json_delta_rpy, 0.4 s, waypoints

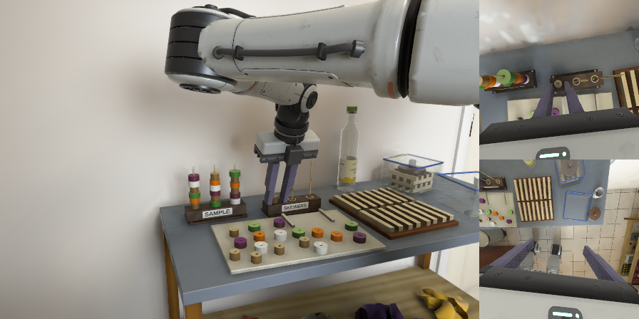R 422 -127 299, 0 0 -100, 0 -100 0, 128. L 583 291 46, 33 6 -94, 18 -98 0, 28. Base. Camera -153 477 343, 96 -13 -26, -14 -99 -1

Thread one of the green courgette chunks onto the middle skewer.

{"right": {"position": {"x": -0.1, "y": 0.0, "z": -0.3}}, "left": {"position": {"x": -73.2, "y": 57.7, "z": 8.2}, "rotation": {"roll": 0.3, "pitch": -0.6, "yaw": 0.0}, "grip": 0.28}}
